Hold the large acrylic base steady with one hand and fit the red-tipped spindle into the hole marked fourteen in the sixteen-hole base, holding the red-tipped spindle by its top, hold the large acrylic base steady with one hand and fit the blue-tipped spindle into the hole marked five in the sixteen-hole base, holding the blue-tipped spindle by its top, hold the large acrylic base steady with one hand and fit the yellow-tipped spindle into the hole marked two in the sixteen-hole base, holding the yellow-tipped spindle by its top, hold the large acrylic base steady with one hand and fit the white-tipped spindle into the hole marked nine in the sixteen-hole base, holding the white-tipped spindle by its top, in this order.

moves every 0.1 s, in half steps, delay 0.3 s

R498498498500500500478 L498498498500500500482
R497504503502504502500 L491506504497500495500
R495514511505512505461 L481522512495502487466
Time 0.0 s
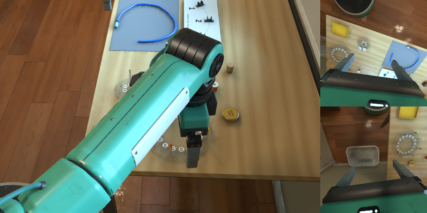C548 R514651362499600500490500599110e456608290 L461647485499600500489500599110e377582525

R495522521508520510500 L471536520490504479500
R496528528512524513477 L466546525488506473482
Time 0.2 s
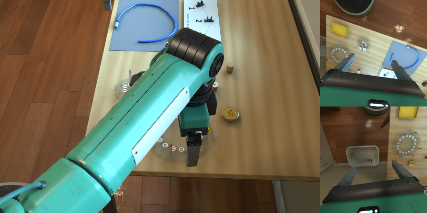C548 R514651362499600501491499600088e456608290 L460648486500600499489501599092e375583526

R495534532513528513500 L468550526486506468500
R497536532513528515477 L473550521485506468483
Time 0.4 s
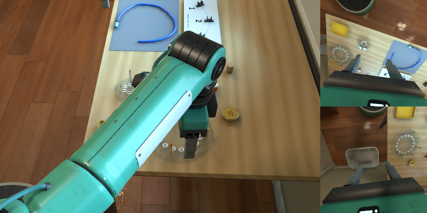C548 R514654364495600504498496600066e457610291 L458651488508600496491505599075e369589532

R497534530513528515500 L479546514486504468500
R498532528512526513500 L484544509488504469500
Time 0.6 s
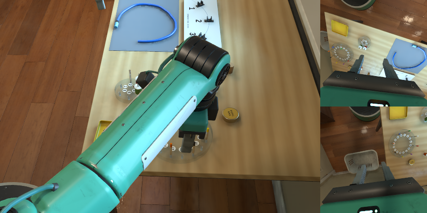C548 R513658368491599509509492599044e459613292 L454657491519598491494511599057e360601539

R498532526512526513478 L489542504488506469483
R498532528513528513500 L497544497488508469500
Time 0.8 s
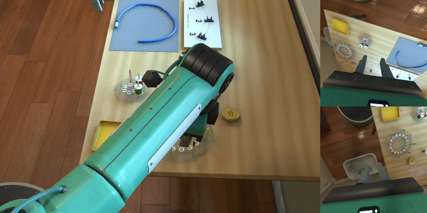C548 R513662372486598515520488597022e460616293 L452662493531594485498517599039e352618545

R498536528513528515500 L508550490490508469500
R498534528513528515500 L526554477494508472500
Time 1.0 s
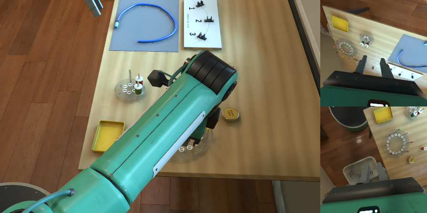C548 R513665375483596520530486594001e461619294 L451667494541589480502521598022e348641547

R499530524512526513500 L536550467498508479500
R499520516508518508500 L534532468502508490500
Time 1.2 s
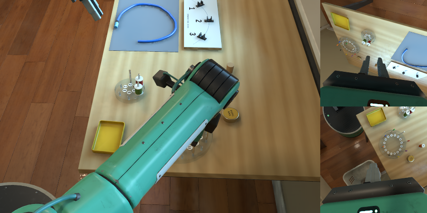C548 R513669378480594526541484590000e462622294 L452673494551583475508525597022e346662545

R498512510507512506500 L528516473503506497500
R498510510505510505500e502506502 L525512479504504499500e532448513
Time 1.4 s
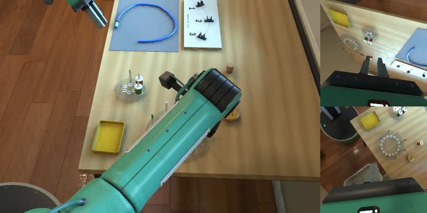C548 R513673381478592532550482585000e462625294 L456679490556578472513525596022e346667543

R498510510505510505500 L525512481504502501500e545492502
R498510510505510503500 L525512479504502501500e551536493
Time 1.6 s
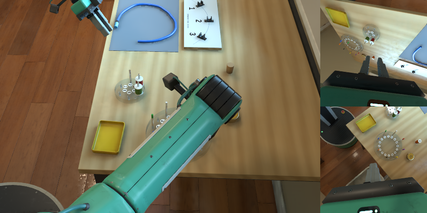C548 R513674383478591535555482582000e463627294 L460681487557577472516523596022e348661545

R497516514507514506500 L535514469505504503500e577582478
R500522518508518510500 L550516458507506506500
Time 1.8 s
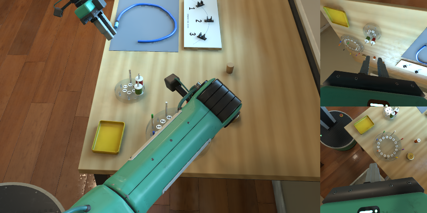C548 R513675384477590538558481579000e463627294 L462683486556578473516522596022e352659546

R502528521510522512500 L563518446510506510500
R501532525512526513500 L571520440513508513500
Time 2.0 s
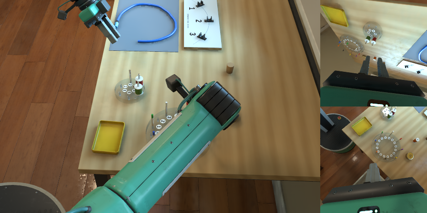C548 R513677386477588541562481576000e463629294 L466684483555579473517520596022e359667544

R498532526513528513500 L575518437515508516500
R498534526515530516500 L575518437515508518500
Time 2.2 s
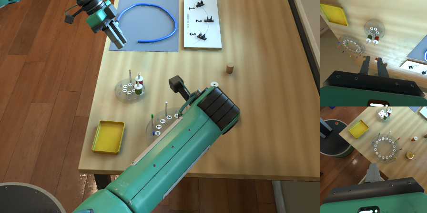C548 R513681388477586545569482570000e463632294 L473687478551582475519518597022e373677539

R500534527513528515500 L571518438515506518500
R500536527513528513500 L571520440514506519500
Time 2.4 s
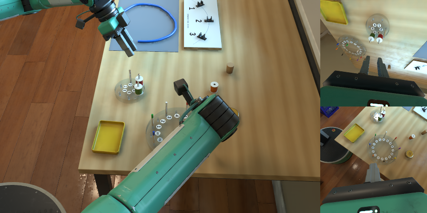C548 R513684391477583552577483562000e463635293 L481689472545586477521514597022e388682532

R500536527513528513500 L570520444516508522500
R501536523513530515500 L567522445516508522500
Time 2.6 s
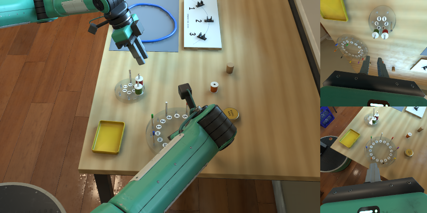C548 R514688394478579558584485552000e463639293 L490692465539590481523511597022e402683524

R502536521513530515500 L565524447516506522500
R500538518513528513500 L562526450515506524500
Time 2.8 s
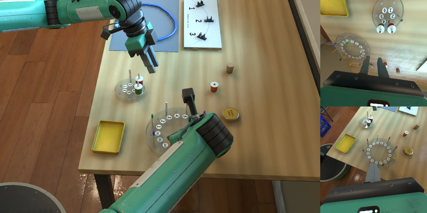C548 R514692397481575564590487542000e463643292 L498694459530594485525507596022e414683516

R500536516513526513500 L557526453513506523500
R501534513512526513500e497528497 L550526460512506521500
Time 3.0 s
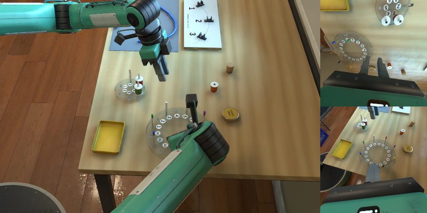C548 R514697400484571569595491531000e462647291 L505697453521597490527504596022e424681507

R500528508508522510500 L540524468510506519500
R499520506507514506500 L527518477507504514500
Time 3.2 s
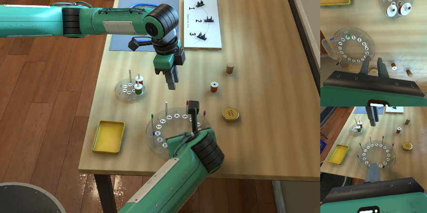C548 R514701402488566574598495521000e462651290 L512700448512599494529502596022e432678498

R497512503505508503500 L517512487505502507500
R498504502502504502500
